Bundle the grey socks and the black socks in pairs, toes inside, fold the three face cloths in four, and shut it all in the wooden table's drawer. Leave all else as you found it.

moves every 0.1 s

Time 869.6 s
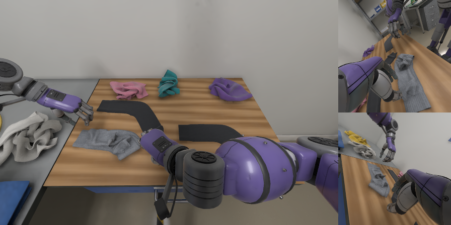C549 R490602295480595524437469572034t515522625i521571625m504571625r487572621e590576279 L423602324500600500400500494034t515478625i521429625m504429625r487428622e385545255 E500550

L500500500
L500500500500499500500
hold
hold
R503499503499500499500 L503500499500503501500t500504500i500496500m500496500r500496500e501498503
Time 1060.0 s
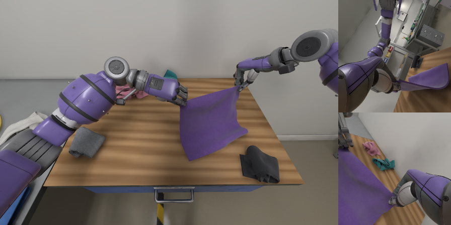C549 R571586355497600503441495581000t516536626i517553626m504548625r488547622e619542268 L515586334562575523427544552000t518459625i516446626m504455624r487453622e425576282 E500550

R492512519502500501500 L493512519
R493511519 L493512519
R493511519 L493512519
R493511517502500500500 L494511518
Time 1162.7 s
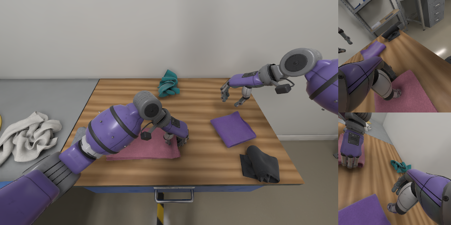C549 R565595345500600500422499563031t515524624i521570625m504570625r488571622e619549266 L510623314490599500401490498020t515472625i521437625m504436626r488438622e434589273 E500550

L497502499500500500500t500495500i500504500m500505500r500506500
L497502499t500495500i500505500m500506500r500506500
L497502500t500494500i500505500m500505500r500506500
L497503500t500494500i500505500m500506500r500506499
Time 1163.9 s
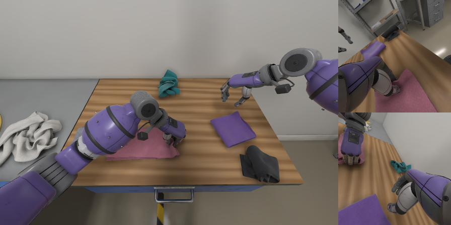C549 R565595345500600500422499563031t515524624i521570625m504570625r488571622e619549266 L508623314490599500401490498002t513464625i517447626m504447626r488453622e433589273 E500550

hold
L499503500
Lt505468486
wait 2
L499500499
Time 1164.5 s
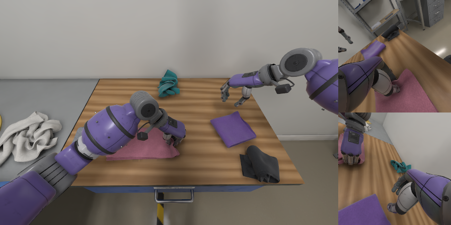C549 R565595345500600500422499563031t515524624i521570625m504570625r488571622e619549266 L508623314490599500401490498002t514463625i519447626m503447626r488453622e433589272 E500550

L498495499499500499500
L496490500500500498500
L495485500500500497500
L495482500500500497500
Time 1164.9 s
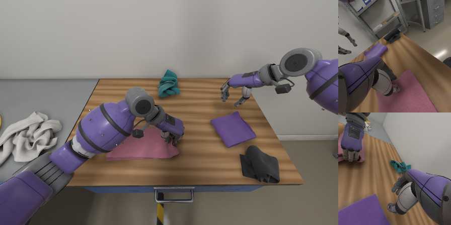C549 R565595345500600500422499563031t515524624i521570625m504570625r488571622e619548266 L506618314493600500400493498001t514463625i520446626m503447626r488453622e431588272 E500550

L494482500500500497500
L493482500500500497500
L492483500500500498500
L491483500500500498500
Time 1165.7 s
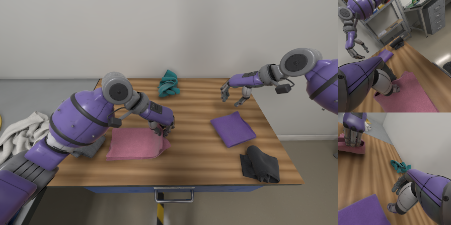C549 R565595345500600500422499563031t515524624i521570625m504570625r488571622e619549266 L498603314501600500400501498001t514463625i520446626m503447626r488453622e423584272 E500550

L485487500500500497500
L483488499500500497500
L483488500500500498500
L483489500499500498500
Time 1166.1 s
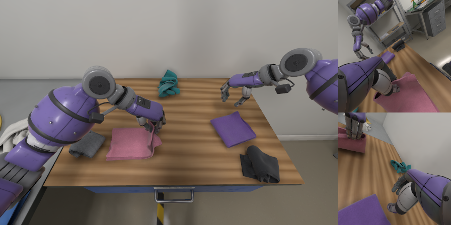C549 R565595345499600500422499563031t515524624i521570625m504570625r488571622e619549266 L491598313505600501400505497001t514463625i520446626m503447626r488453622e417582270 E500550

L484492500499500498500
L487494500500500498500
L491496499
L495498500
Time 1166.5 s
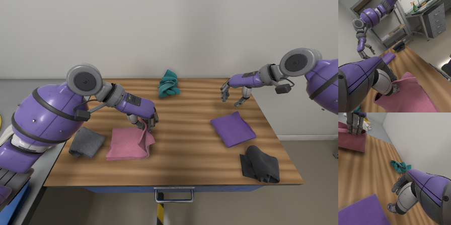C549 R565595345500600500422499563031t515524624i521570625m504570625r488571622e619549266 L486595313507600500400507497001t514463625i520446626m503447626r488453622e413580268 E500550

hold
L500500500
hold
hold
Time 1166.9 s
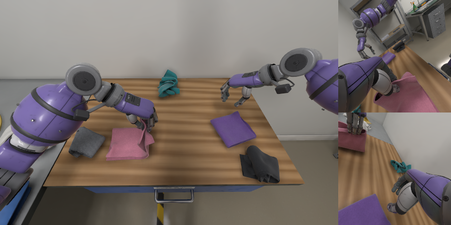C549 R565595345500600500422499563031t515524624i521570625m504570625r488571622e619549266 L486595313507600500400507497001t514463625i520446626m503447626r488453622e413580268 E500550

hold
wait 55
L497500500
L493501500500500499500
L490502500
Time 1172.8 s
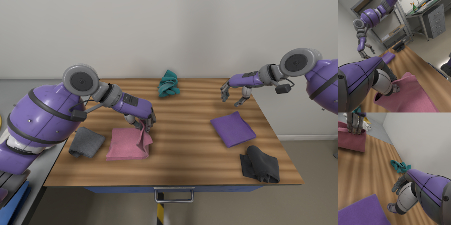C549 R565595345500600500422499563031t515524624i521570625m504570625r488571622e619549266 L484596313508600500400508497001t514463625i520446626m503447626r488453622e412580267 E500550

L487503500500500499500
L485504500500500499500
L484505500500500498500
L484506500
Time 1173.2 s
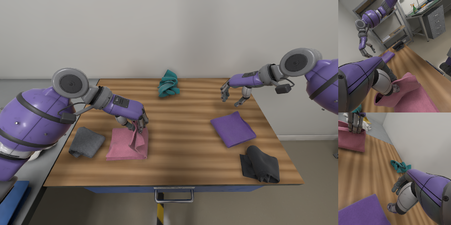C549 R565595345499600500422499563031t515524624i521570625m504570625r488571622e619549266 L478598313510600500401510497001t514463625i520446626m503447626r488453622e408579262 E500550

L484507499500500499500
L484506500500500499500
L485507500500500498500
L485508500
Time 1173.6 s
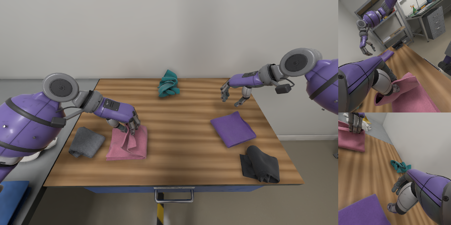C549 R565595345499600500422499563031t515524624i521570625m504570625r488571622e619549266 L471601313512599500401512497001t514463625i520446626m503447627r488453622e404579258 E500550

L485508499500500499500
L485509500500500498500
L485510500
L486510499500500499500
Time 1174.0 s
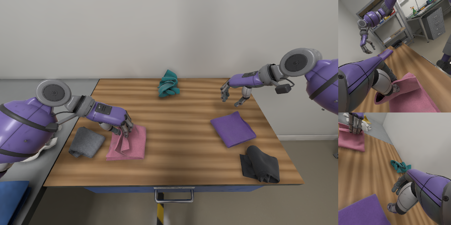C549 R565595345499600500422499563031t515524624i521570625m504570625r488571622e619549266 L464605313514599501401514497001t514463625i520446626m503447627r488453622e401578253 E500550

L487511499500500499500
L487512500500500498500
L488512500
L489512500500500499500
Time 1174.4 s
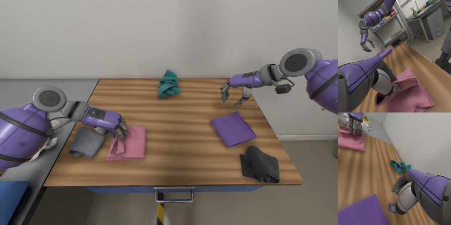C549 R565595345500600500422499563031t515524624i521570625m504570625r488571622e619549266 L459610313517599501401517497001t514463625i520446626m503447627r488453622e399578249 E500550

L489513500
L490513500
L490514500
L492513500
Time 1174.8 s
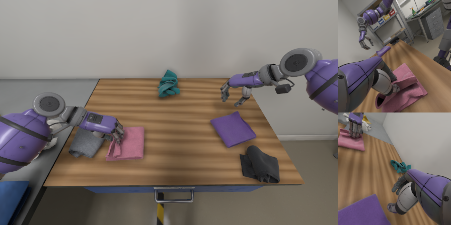C549 R565595345500600500422499563031t515524624i521570625m504570625r488571622e619549266 L455616313517599500402517497001t514463625i520446626m503447627r488453622e399579247 E500550

L493512500
L495510499
L496508500
L498504500
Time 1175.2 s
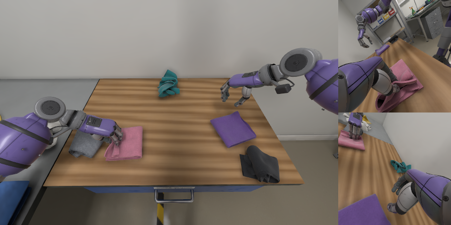C549 R565595345500600500422499563031t515524624i521570625m504570625r488571622e619549266 L453619313517598501402517497001t514463625i520446626m503447626r488453622e399580246 E500550

hold
hold
L498501500t504470486
L497500500t503479491i501512495m501504496r499495501
L497500500t502498498i501497499m500493499r500489500
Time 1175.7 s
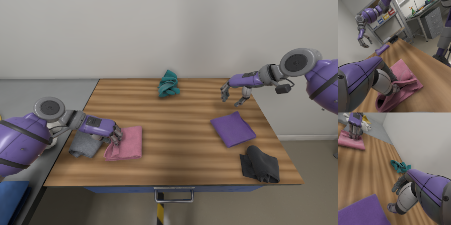C549 R565595345500600500422499563031t515524624i521570625m504570625r488571622e619549266 L452619312517599501402517498002t514463625i520446626m504446626r487452622e399579245 E500550

L496500500t501511499i501485500m500485499r500481500
L496500500t500514500i499484500m500486500r501486500
L497499500t500514501i500487499m500489500r500491499
L497499500t500506501i500496499m500497500r500494500
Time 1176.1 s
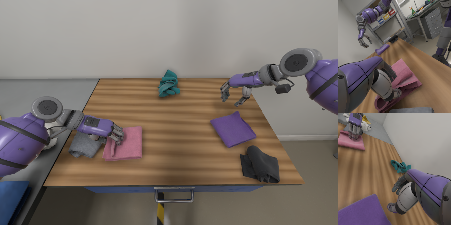C549 R565595345500600500422499563031t515524624i521570625m504570625r488571622e619549266 L451619312517599501402517497030t515475624i521430626m504430625r488434622e398579245 E500550

L497499500t500501500i500501500
L497499500i500502500r500498500
L497499500t500499500
L498499500
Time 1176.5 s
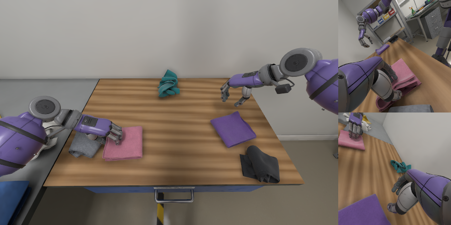C549 R565595345500600500422499563031t515524624i521570625m504570625r488571622e619549266 L449619312517599501402517497031t515476624i521431625m504430625r488430622e398578245 E500550

L499499500
hold
L499499500
L496498499500500502500
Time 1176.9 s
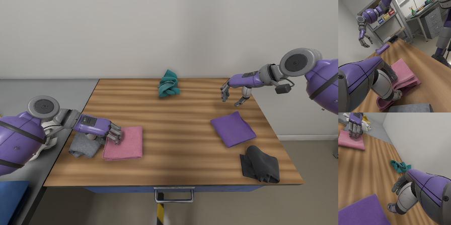C549 R565595345500600500422499563031t515524624i521570625m504570625r488571622e619549266 L449618312517599501402517497031t515476625i521431625m504430625r488430621e398578245 E500550

L493498499500500505500
L490497499500500508500
L489495499499500509500
L492491499499498507500
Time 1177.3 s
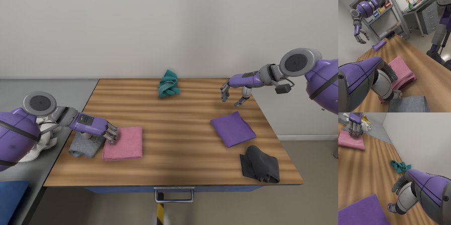C549 R565595345500600500422499563031t515524624i521570625m504570625r488571622e619549266 L444616312505600500400505497031t515476625i521431625m504430625r488430621e396575245 E500550

L495487500500495505500
L497483500500494503500
L497480500500493502500
L499479501500493501500
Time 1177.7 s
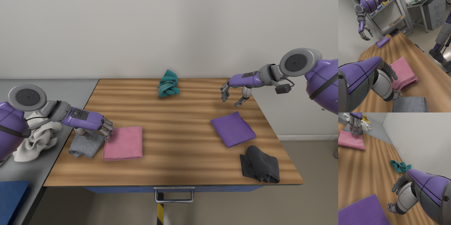C549 R565595345500600500422499563031t515524624i521570625m504570625r488571622e619549266 L442609312501600500401501487031t515476625i521431625m504430625r488430621e393571244 E500550

L500482502500493501500
L501485504500493500500
L501487505500493500500
L502487508500493500500
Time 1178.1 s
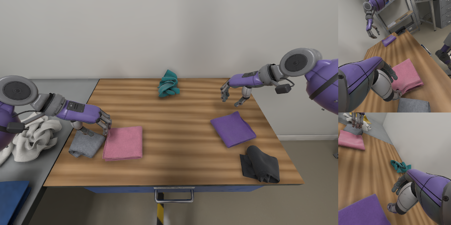C549 R565595345500600500422499563031t515524624i521570625m504570625r488571622e619549266 L443602314500600500403500477031t515476625i521431625m504430625r488430621e391569245 E500550

L503488511500494500500
L504489514500493500500
L505490516500493500500
L507491518500493500500
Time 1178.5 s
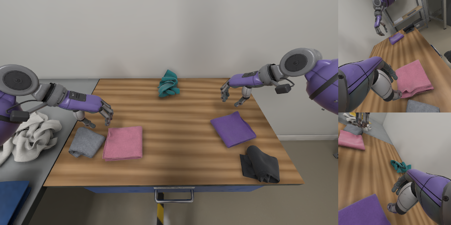C549 R565595345500600500422500563031t515524624i521570625m504570625r488571622e619549266 L445597320500600500406500467031t515476625i521431625m504430625r488430621e393569250 E500550

L507492519500493500500
L507494520500494500500
L508495519500495500500
L506497515500496500500
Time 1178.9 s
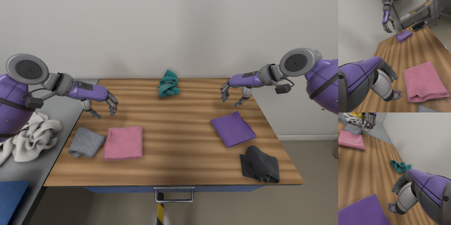C549 R565595345500600500422500563031t515524624i521570625m504570625r488571622e619548266 L448594328500600499409500459031t515476625i521431625m504430625r488430621e397570257 E500550

L505498511501497500500
L502499505501498500500
L501499501
L500500500
hold
L500500501t500503500i500497500m500498500r500497500
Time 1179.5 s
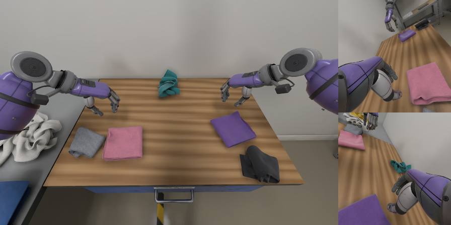C549 R565595345500600500422499563031t515524624i521570625m504570625r488571622e619549266 L449594331500600500410500457031t515476625i521431625m504430625r488430621e398570259 E500550

R499500501500503500500 L501500504500498499500m500497500
R498500502501505501500 L501500507501495499500
R496499504502508502500 L502500512501493499500r500499500
R495499505503511502500 L503501515501491498500
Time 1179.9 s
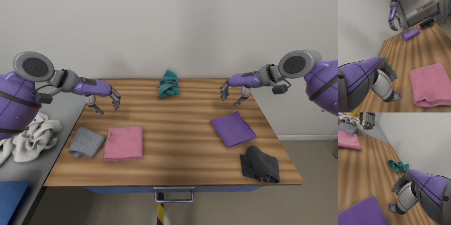C549 R564595346498600502427497569031t515524624i521570625m504570625r488571622e619549265 L449594334501600501413502451036t515479625i521428625m504427625r488428621e400571260 E500550

R494500505503513502500 L504501519502489498500
R493500505503514502500 L505501521503487498500
R493499505504515502500 L505500523503487497500
R492499505504515502500e500499500 L505501522503487497500
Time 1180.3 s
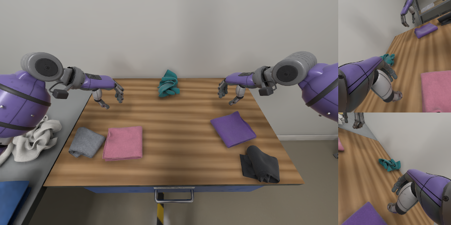C549 R561595348496600507443492582031t515524624i521570625m504570625r488571622e620549264 L451594343505600504423506436036t515479625i521428625m504427625r488427622e403573263 E500550

R491499504504515502500 L506501522503487498500
R491498503504514503500 L507501523503488498500
R491499502503514503500 L507502523503488497500
R491499501504515502500 L507502522503488497500
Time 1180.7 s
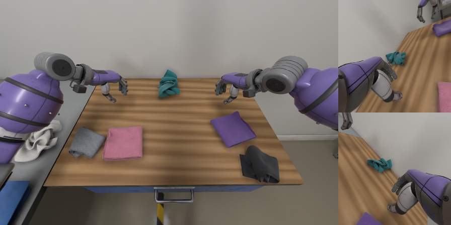C549 R557595350495599513463486592031t515524624i521570625m504570625r488571622e619551265 L454595353507599509437512423036t515479625i521428625m504427625r488427622e408575267 E500550

R490499501506514502500 L507502522503488498500
R489499500507512502500 L508503523503488498500
R490499500507511501500 L509505523504489498500
R489499500508512501500 L510507524504490499500
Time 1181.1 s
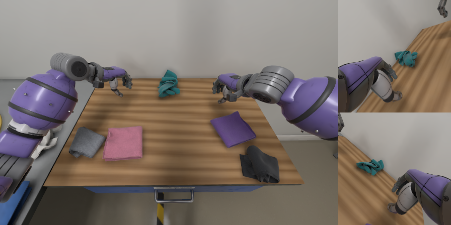C549 R553594351496597524482476595031t515524624i521570625m504570625r488571622e617556266 L458597363509599515452517414036t515479625i521428625m504427625r488427622e414578272 E500550

R488500499509512501500 L511509524504490499500
R488500499509511500500 L511510524504490498500
R489499499508510500500 L511510523504490498500
R490499500507509501500 L509508519504492499500
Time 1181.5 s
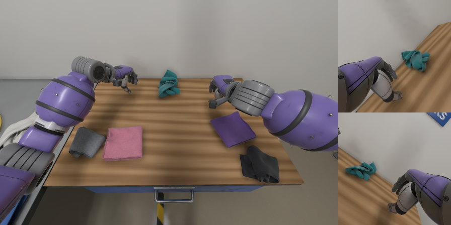C549 R548593351500593537499463593031t515524624i521570625m504570625r488571622e612563268 L462601374508597521466523409036t515479625i521428625m504427625r488427622e423580276 E500550

R492499500505507501500 L508507515503494500500
R494500500504505500500 L506506511502495500500
R497500500502503500500 L503503505
L501501501
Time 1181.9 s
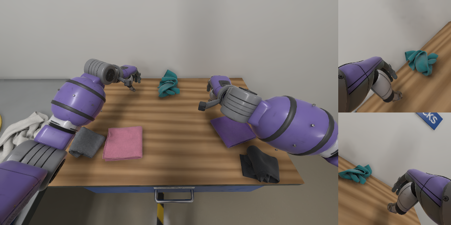C549 R546593351502591542507458590031t515524624i521570625m504570625r488571622e608567269 L465603379507597524473525407036t515479625i521428625m504427625r488427622e428581278 E500550

hold
R500500500
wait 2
R497500502500497499500t500504500i500496500m500496500r500495500 L497500500500501500500
R493500504500494498500e499495505 L493499499500502500500
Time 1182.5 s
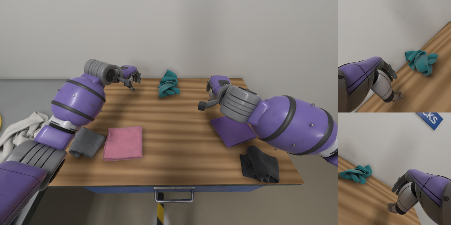C549 R545593351502591542505458590029t515525624i521569625m504569625r488570622e608567270 L465603379507597524472525407036t515479625i521428625m504427625r488427622e427581278 E500550

R489500506499492497500t500501500i500499500m500501500 L490499499500504500500
R487500508498490496500t500506499i500497499m500499500 L488499498500506500500
R483500510498487495500t500501500i500498500m500498500 L486498497500507500500
R481500511498485495500t500504499i500498500m500499500 L485498497500507499500
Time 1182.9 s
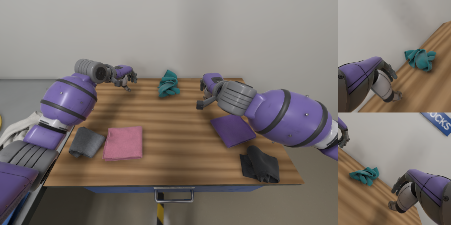C549 R539593354502591540488460591021t515529624i521565625m504567625r488566622e606565273 L459602378509597524465526410036t515479625i521428625m504427625r488427622e423580277 E500550

R481499511498486495500t501510497i500494499m500497499 L485499497500507499500
R481499511498486495500t500501500i500499500m500499500 L486500497500507500500
R481499511499485495500t500504500i500498500m500498500 L486499498500507500500
R481499511499485495500t499493502i500504501m500501501 L487499498500508500500
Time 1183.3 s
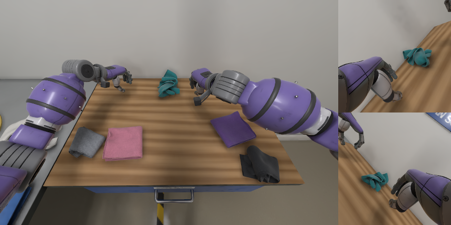C549 R531593359500592538466464587015t516534623i521563625m504565625r488566622e603562279 L454602377512597523456526414036t515479625i521428625m504427625r488427622e418577276 E500550

R481500511498485495500 L488499498500508500500
R481500511498485495500e490486515 L490499498500507500500
R481500510498486495500 L490500498500507500500
R482499510498486495500 L491500497500508500500
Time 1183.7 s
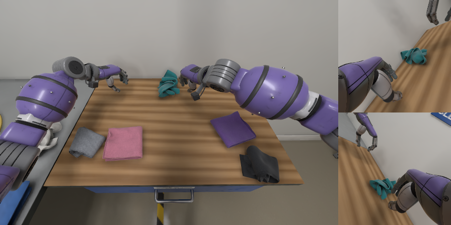C549 R522593364500594535444471578022t515528624i521566625m504566625r488566622e598557285 L449602376515597522446526420036t515479625i521428625m504427625r488427622e416575276 E500550

R481500511498485495500 L493501497499508500500
R480499512498485495500 L494500499500507500500
R481500511498486495500 L495500499500507500500
R481499511498486495500 L497499498500507500500
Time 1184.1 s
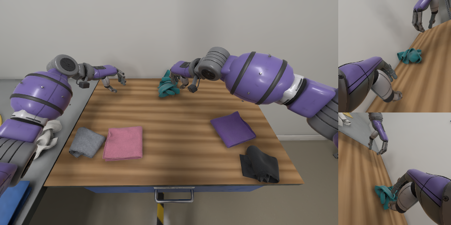C549 R514593369500595532426478564022t515528624i521566625m504566625r488566622e591552292 L446602375517597520437526427036t515479625i521428625m504427625r488427622e416573277 E500550

R481500510500486495500 L499499498500506500500
R481501510501486495500 L499500499500505500500
R481506510502487495500 L499501499500504500500
R480509511503487495500 L500501498
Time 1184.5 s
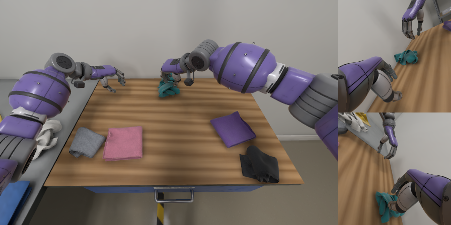C549 R505594373500594533413484547022t515528624i521566625m504566625r488566622e581549298 L446602374519596519431526432036t515479625i521428625m504427625r488427622e416572279 E500550

R481514510503488495500 L500501498499502500500
R481517510503487496500 L499501499499502500500
R481521510503487496500 L500501499500502500500
R481522510503488495500 L500502499500503500500
